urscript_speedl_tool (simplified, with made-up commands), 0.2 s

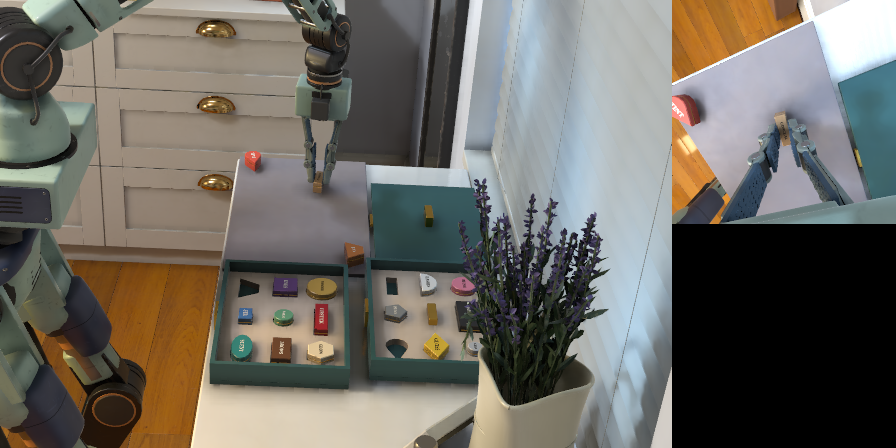R 20 968 1838, 0 100 1, 99 0 -12, 15. Base. Camera 1015, 3 51 86, 100 -5 0

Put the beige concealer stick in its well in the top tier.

speedl(in_tool([-0.023, 0.008, -0.109, 0.00, 0.00, 0.00]), a=5)
rq_move(236)
set_base([0.000, 0.000, 0.00])
